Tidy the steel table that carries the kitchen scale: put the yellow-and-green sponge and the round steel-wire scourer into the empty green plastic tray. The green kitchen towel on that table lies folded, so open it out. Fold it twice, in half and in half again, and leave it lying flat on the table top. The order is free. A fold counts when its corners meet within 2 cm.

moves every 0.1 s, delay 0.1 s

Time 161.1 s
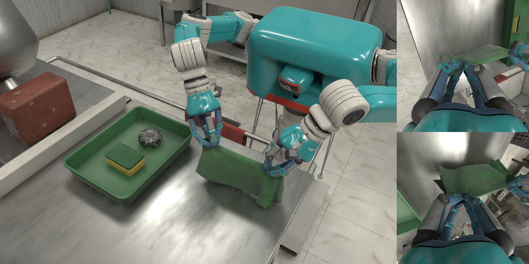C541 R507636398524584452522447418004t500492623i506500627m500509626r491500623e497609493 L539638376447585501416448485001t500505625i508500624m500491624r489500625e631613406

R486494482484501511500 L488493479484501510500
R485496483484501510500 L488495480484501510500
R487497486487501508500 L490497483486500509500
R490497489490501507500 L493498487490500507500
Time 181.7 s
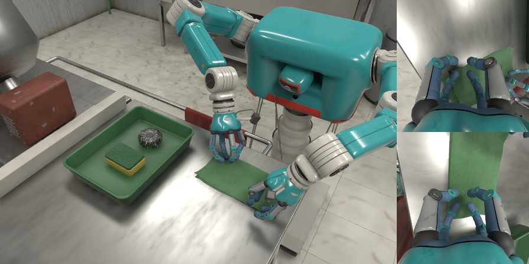C541 R520663411510585448404495473026t500480623i520500623m500520623r482500622e491599504 L535661368447585508415447504026t500520623i520500623m500480623r480500623e620625408

Rr496500501 L499506499
Rr496500502 L499508500
Rr495500502 L500508501
hold
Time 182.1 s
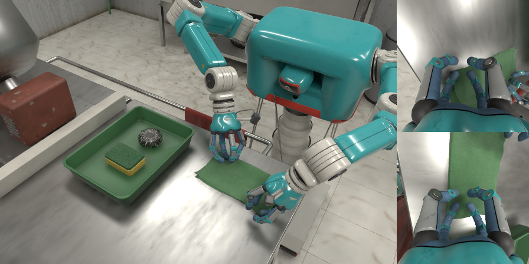C541 R520663411510585448404495473026t500480623i520500623m500520623r482500622e491599504 L534664368447584508416447504025t500520623i520500623m500481622r480500623e619626409

Rr495500502 L501502500
Rr495500502 Lm500496502
Rr494500502 Lm500495503
Lm500494503
L502501499m500493504
Rr494500502 L505501498m500492503
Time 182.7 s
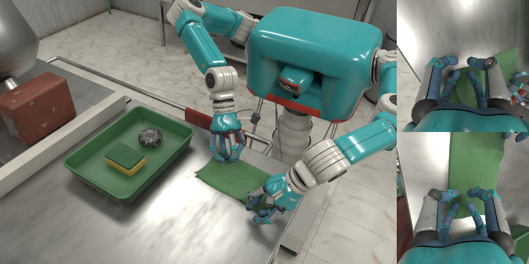C541 R520663411510585448404495473026t500480623i520500623m500520623r482500623e491599504 L535665367447584507416447504022t500520623i520500623m500484622r480500623e619627408

Rr493500502 L507502497m500491503
L507502497m500490503
L505501498m500489504
Lm500488504
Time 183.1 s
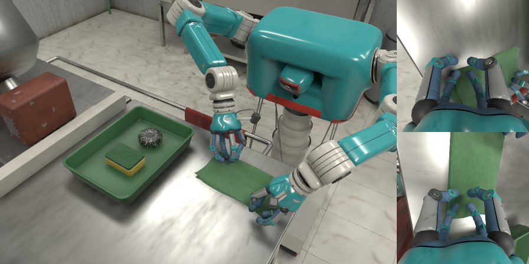C541 R520663411510585448404495473026t500480623i520500623m500520623r481500623e491599504 L536665366447584507416446504022t500520623i520500623m500485622r480500623e621627407

Rr493500503 Lm500488504
Lm500487504
Rr492500503 L501501500t500504500i503500500m500483503r496500500
L501494500t500510500i509500500m500474502r490500500
L501487500499501499500i509500500m500473502
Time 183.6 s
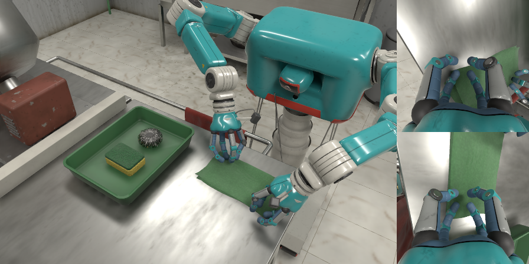C541 R521663411510585448404495473026t500480623i520500623m500520623r481500623e491599504 L537664366447584507416446504027t500522623i521500623m500481623r479500623e621627407

L499487501496505499500m500476501
L497490503493510500500
L496495505492512500500m500493499
L496497505492512500500m500504499
